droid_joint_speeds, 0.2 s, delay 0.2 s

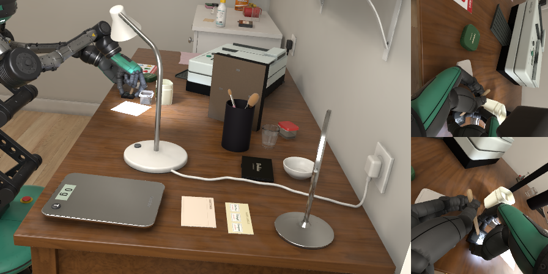R joints 43 0 -61 88 -5 -91 63, 486 94 15, 0 -4 -100, 100 -7 1, 37, tips 14 18 124, 23 70 125, 6 70 125, -10 40 60, -21 40 54. L joints -13 5 -12 123 -20 -39 149, 501 154 65, 88 -47 -3, -31 -64 70, 0, tips 16 -40 124, 21 -52 125, 7 -52 124, -11 -43 56, -22 -42 51. Torso joints 220. Base. Camera 737 -1382 529, 1 91 -41, 100 3 9

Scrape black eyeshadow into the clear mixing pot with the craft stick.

[0.00, 0.00, 0.00, -0.02, 0.00, 0.01, 0.00, 0.77, 0.000, 0.000, 0.000, 0.000, 0.000, 0.000, 0.000, 0.000, 0.000, 0.000, 0.000, 0.000, -0.001, 0.004, -0.009, 0.01, 0.10, 0.01, 0.00, 0.04, -0.01, 0.07, 0.99, 0.000, 0.000, 0.000, 0.000, 0.000, 0.000, 0.000, 0.000, 0.000, 0.000, 0.000, 0.000, 0.000, 0.000, 0.000, 0.004, 0.000, 0.000, 0.00]
